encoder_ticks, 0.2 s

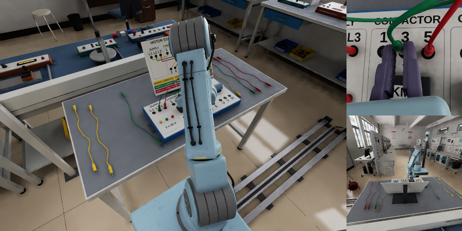R joints 19 42 -25 124 100 68 9, 536 -231 882, 79 14 -60, 18 -98 0, 11. Torso joints 497. Base. Head -32 49. Camera 6 144 1481, 56 -34 -76, -52 -85 0
2265,2530,1764,3463,3189,2816,2145,11,497,0,0,2048,1688,2608

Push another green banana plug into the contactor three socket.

2268,2547,1768,3461,3197,2826,2129,0,497,0,0,2048,1688,2608
